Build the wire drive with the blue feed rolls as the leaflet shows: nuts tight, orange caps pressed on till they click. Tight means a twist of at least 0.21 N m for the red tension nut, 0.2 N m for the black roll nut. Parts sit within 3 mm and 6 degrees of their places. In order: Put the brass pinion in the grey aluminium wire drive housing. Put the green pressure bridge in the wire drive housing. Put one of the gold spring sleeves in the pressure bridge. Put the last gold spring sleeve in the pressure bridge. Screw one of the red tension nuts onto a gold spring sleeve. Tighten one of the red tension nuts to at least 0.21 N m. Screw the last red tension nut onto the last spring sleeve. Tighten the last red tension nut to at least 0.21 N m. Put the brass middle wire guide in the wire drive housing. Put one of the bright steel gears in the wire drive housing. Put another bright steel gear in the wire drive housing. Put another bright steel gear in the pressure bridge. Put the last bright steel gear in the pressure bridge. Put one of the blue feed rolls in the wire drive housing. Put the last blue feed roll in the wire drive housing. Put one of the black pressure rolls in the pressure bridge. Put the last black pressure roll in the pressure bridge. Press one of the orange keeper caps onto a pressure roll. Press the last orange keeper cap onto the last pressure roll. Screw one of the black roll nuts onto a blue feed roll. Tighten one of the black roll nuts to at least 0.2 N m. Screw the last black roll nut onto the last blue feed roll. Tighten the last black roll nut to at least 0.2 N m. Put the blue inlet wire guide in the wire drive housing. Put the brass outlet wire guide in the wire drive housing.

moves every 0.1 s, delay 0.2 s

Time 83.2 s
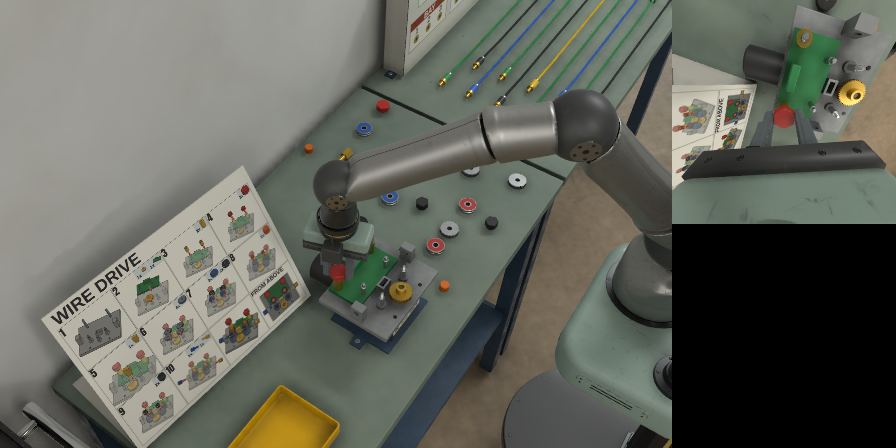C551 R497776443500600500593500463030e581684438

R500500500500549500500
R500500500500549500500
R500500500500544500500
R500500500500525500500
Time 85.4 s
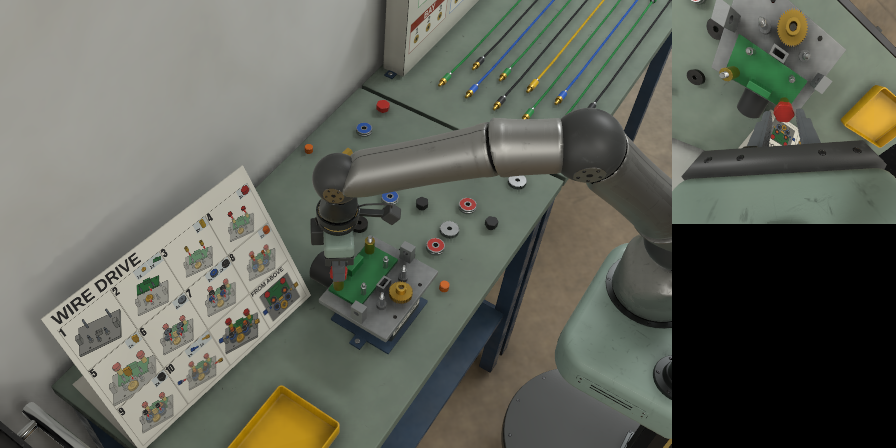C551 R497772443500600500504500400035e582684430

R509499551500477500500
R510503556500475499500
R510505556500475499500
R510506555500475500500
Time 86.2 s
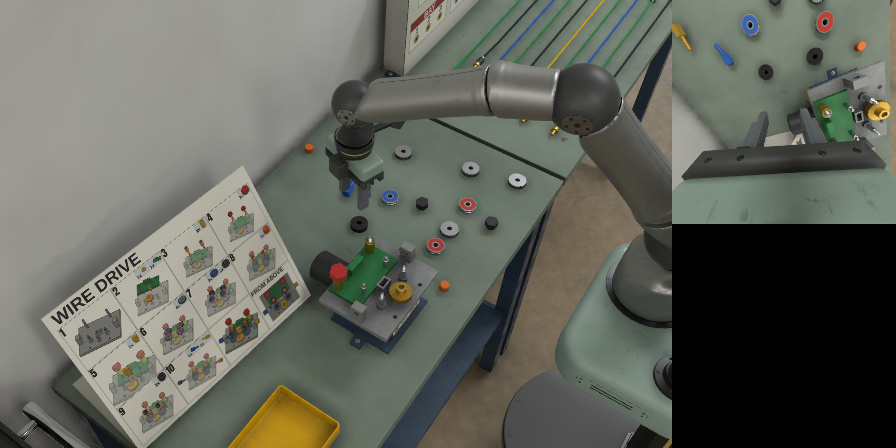C551 R505770484500600500563500423046e584682451

R510510555500475500500
R510511554500475500500
R509511554500475500500
R510512555500475500500
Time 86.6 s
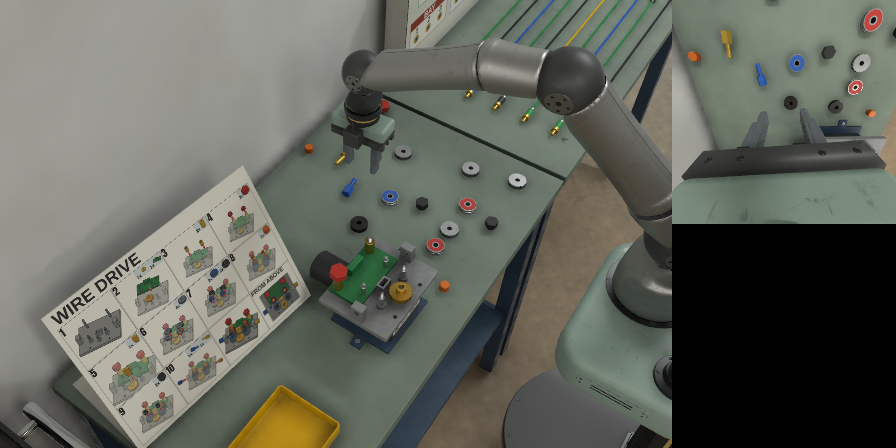C551 R510775509500600500588500452046e582685465

R510513555500475501500
R509514555500475501500
R509514554501476500500
R510514554501476500500
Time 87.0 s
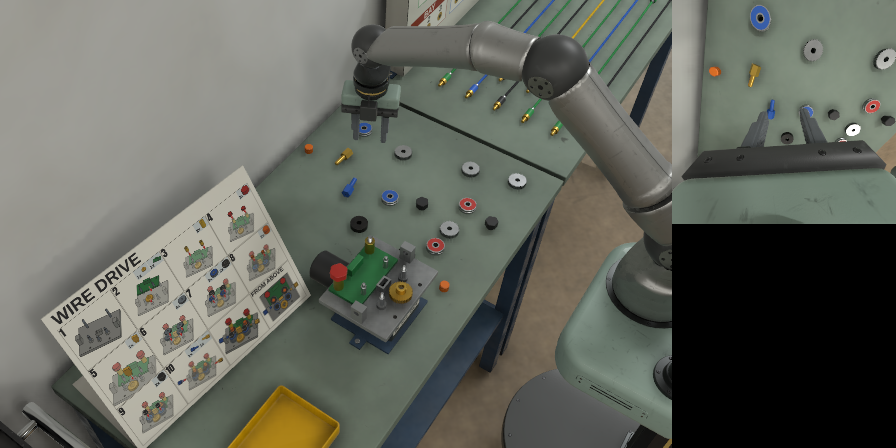C551 R514780533500600499599500489046e581692480

R510515554500475500500
R509517554500475500500
R509519553500476500500
R509521550500477501500
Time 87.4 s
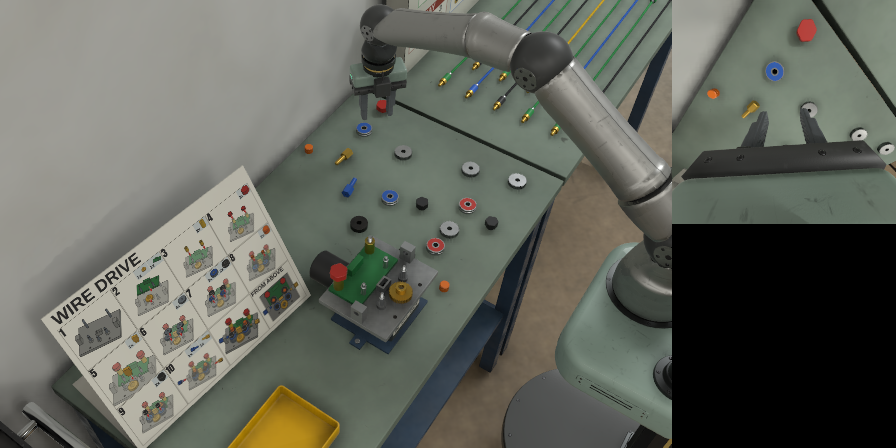C551 R519787557500600500596500527046e581704496

R508523546501479501500
R505522531501486500500
R503518516500493500500
R501510507500497500500
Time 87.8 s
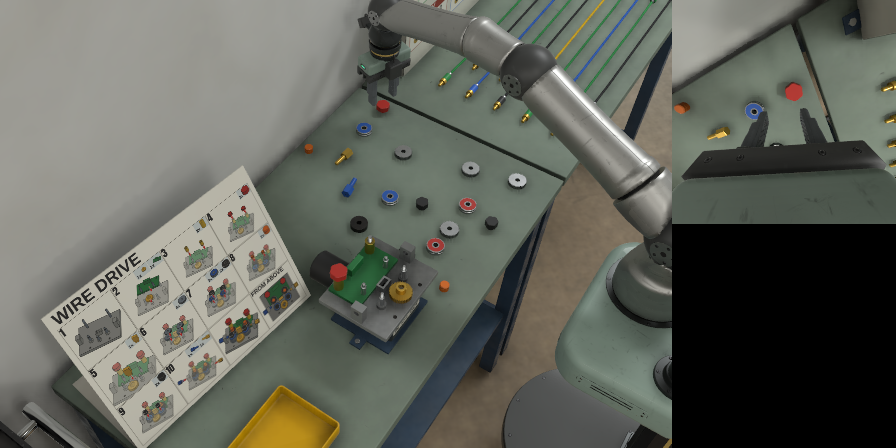C551 R523796580500600500581500558046e582723512

hold
hold
R500500500
R500502500
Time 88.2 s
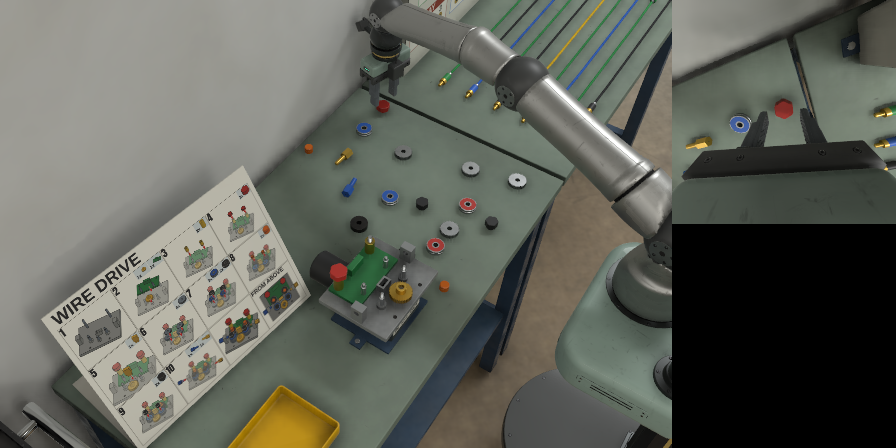C551 R524801584500600499577500564046e582732516

R500509500
R500516500
R500516500
R499511500
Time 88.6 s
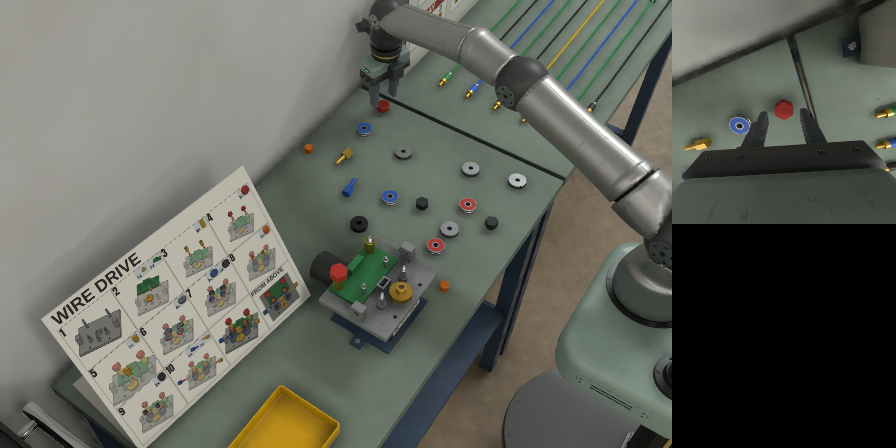C551 R524802584500600500577500564046e582732516

hold
R500501500
R501500500500500500460
R500500500500500500460
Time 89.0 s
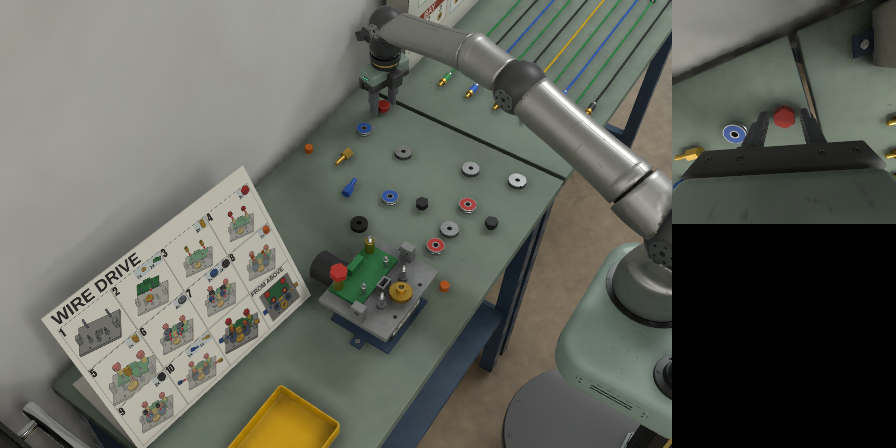C551 R524807584500600500577500564046e581734516

R500500500500500500471
R500500500
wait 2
R500490499500499500500
R500481495500496500500
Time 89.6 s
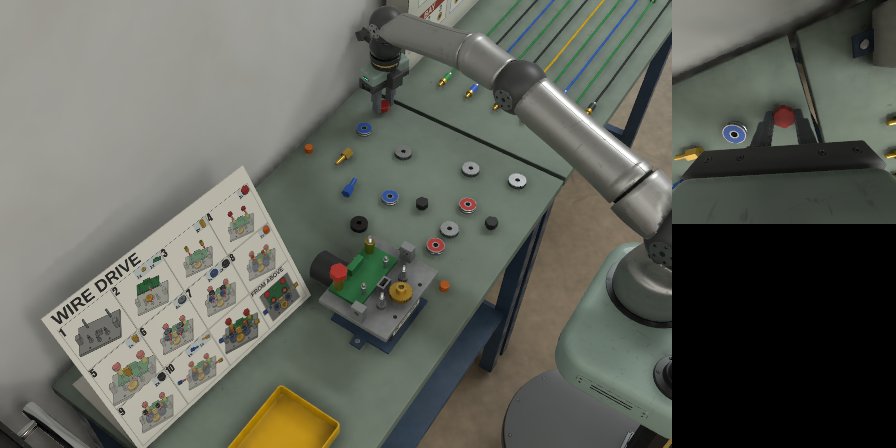C551 R524807584500600500577500564029e581734516

R498476483500485500500
R497476471500474500500
R497476464500467500500
R497479461500464500500
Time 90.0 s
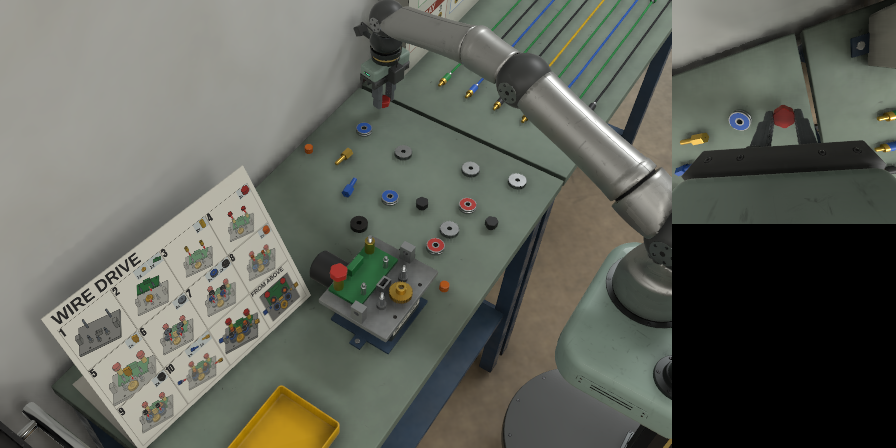C551 R523801581500600500570500572029e582726514

R496482459500463500500
R496483458500463500500
R497484458500462499500
R497485459499462499500
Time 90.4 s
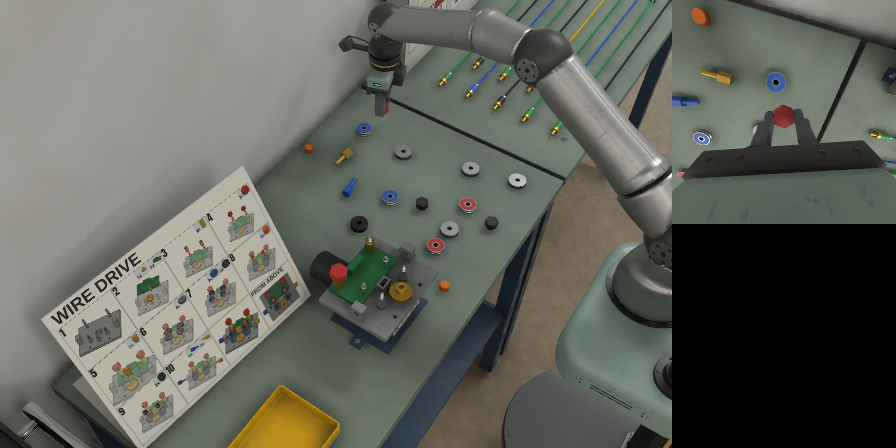C551 R522792564500600500523500597029e585707505

R496485459499462500500
R496486458500462500500
R496486458500462500500
R496487458500462500500
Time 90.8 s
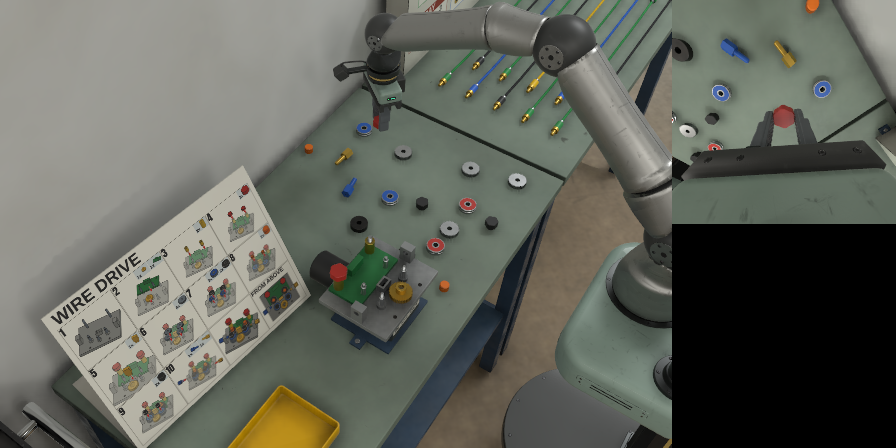C551 R520785545500600500465500594029e590695497

R497488458499462500500
R497488458499462499500
R496488459500462499500
R496489457500461500500
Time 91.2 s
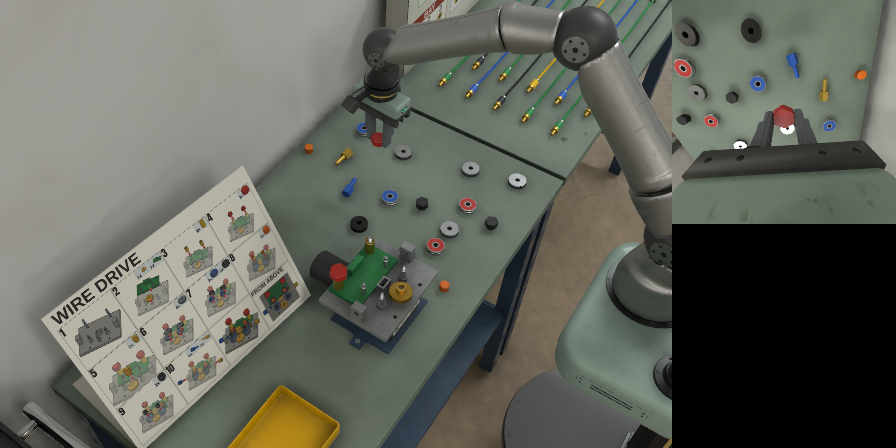C551 R518779526499600500418499558029e595687491

R496490457500461500500
R496490458499462500500
R496490458499462500500
R497491458500461500500
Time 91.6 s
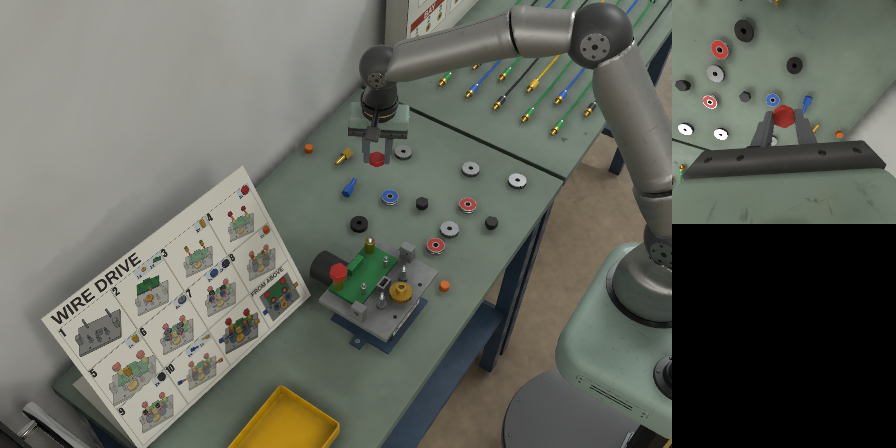C551 R516774507500600501400500502029e597682486

R496492457500461500500
R496493457500462500500
R496494458499462500500
R496496458499461500500
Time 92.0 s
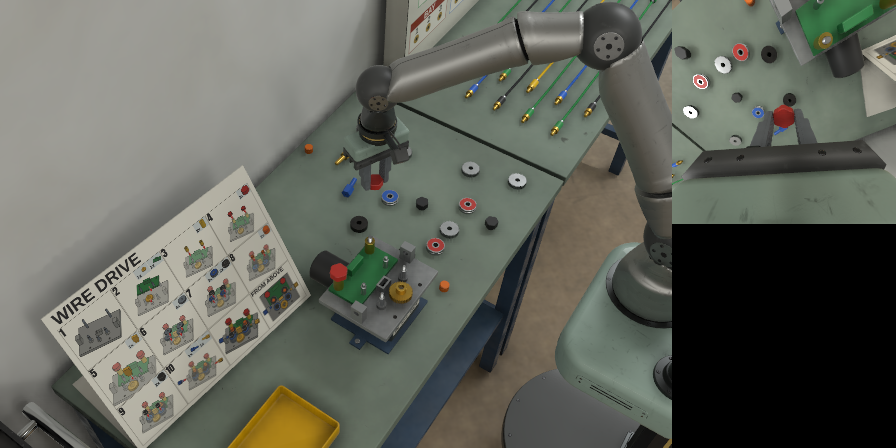C551 R514770488500600500417500445029e599680482

R496500459500463500500
R497504463500467500500
R498510476500478500500
R499514489499490500500
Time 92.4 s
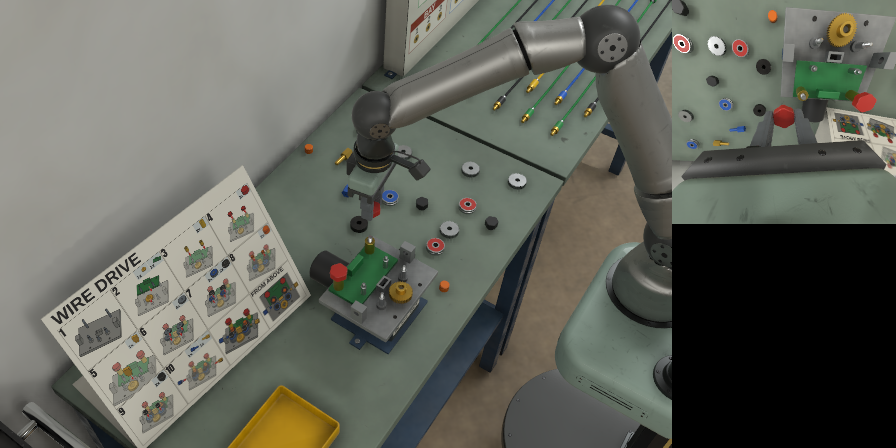C551 R512768470500600500462500408029e597680480

R500509496499497500500
R500503499
R500500500
hold
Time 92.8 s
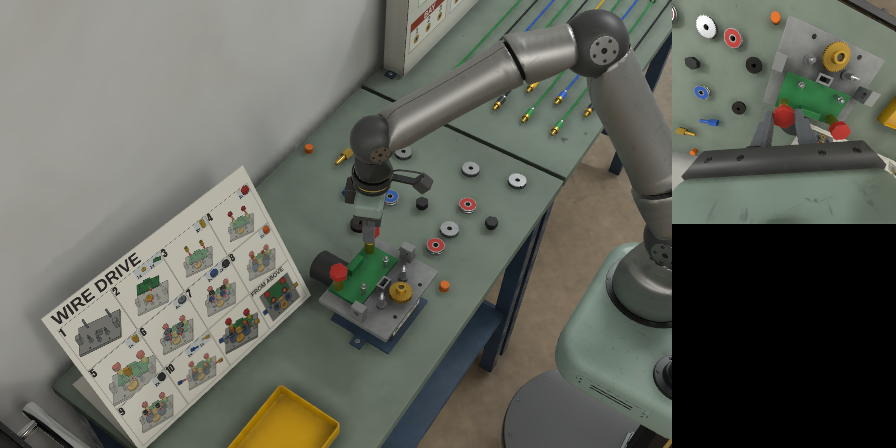C551 R512773463500600499482499402029e594682480

hold
hold
R499501501
R499502501
R500504500
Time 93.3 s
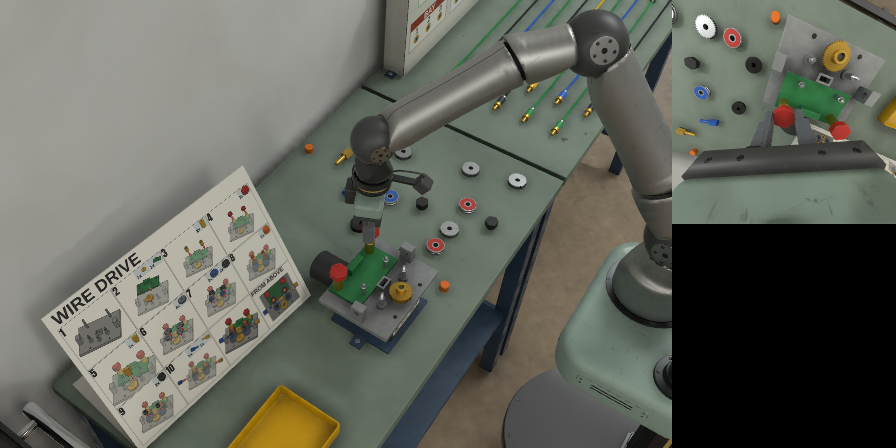C551 R512773463500600500482500402029e594682480

R500504500
R500504500
R500504500
R500504500
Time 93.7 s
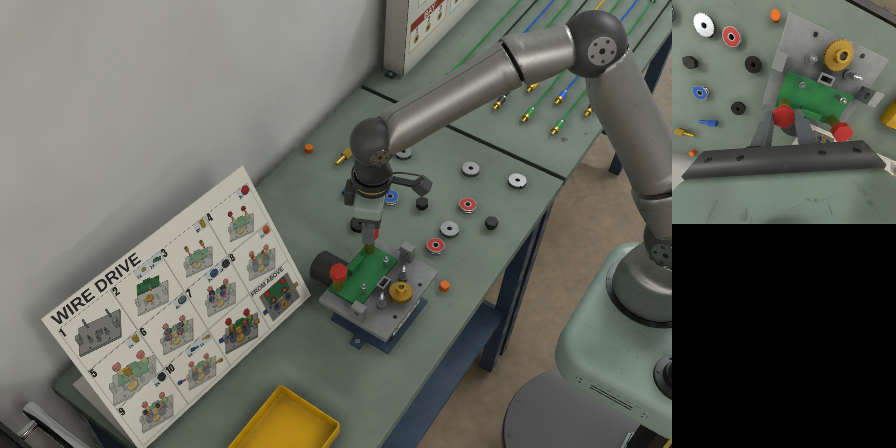C551 R511774463500600500482500402029e594682481

R500503500
hold
hold
R500503500500524500500
R500503500500549500500
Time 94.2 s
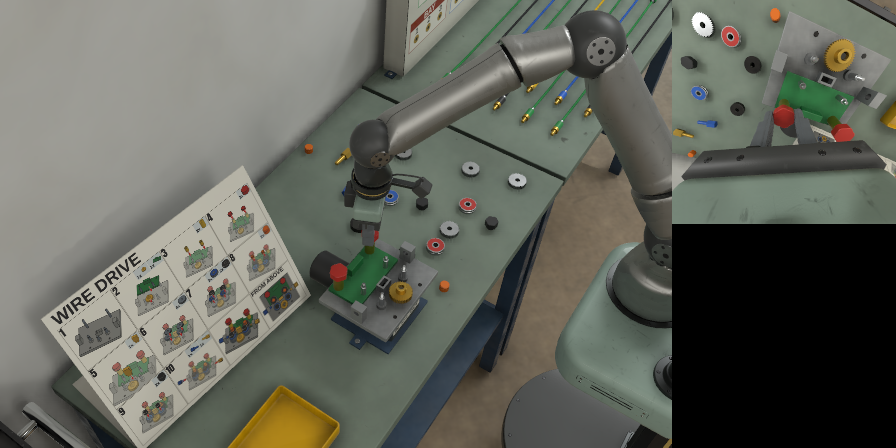C551 R511775463500600500482500402029e593682481

R500503500500558500500
R500503500500559500500
R500503500500559499500
R500503500500559499500
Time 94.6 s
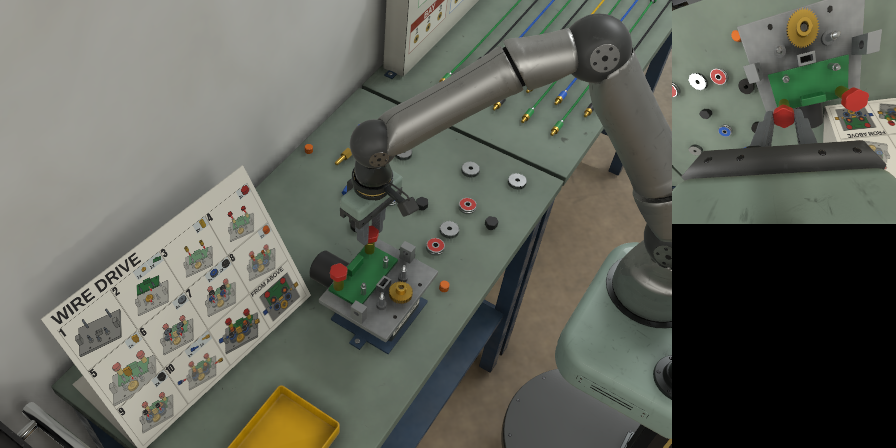C551 R512775463499600500423499436029e594680476

R500503499500559500500
R500502499500559500500
R499502499500559500500
R499502500500559500500
